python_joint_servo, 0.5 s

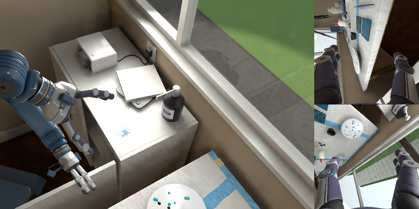R joints 118 -18 1 9 -72 -65, 788 28 814, 64 23 -74, -1 96 29, 126, tips 0 -75 146, 12 74 147, -12 74 147. L joints 108 -14 84 -31 47 16, 723 12 397, 74 -52 -42, -34 25 -91, 126, tips 0 75 146, 12 -74 147, -12 -74 147. Torso joints 706. Camera 974 -355 1401, -8 63 -77, 97 22 9
right.servo_j([2.060, -0.316, 0.022, 0.153, -1.252, -1.127])
right.gripper.move(0.126)
right.move_thumb(0.000, -0.075, 0.146)
right.move_index(0.012, 0.074, 0.147)
right.move_middle(-0.012, 0.074, 0.147)
left.servo_j([1.880, -0.237, 1.467, -0.535, 0.816, 0.275])
left.gripper.move(0.126)
left.move_thumb(0.000, 0.075, 0.146)
left.move_index(0.012, -0.074, 0.147)
left.move_middle(-0.012, -0.074, 0.147)
torso.move(0.706)

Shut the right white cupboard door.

right.servo_j([2.071, -0.316, 0.043, 0.157, -1.242, -1.129])
left.servo_j([1.944, -0.255, 1.685, -0.411, 0.950, 0.189])
left.move_thumb(0.000, 0.076, 0.145)
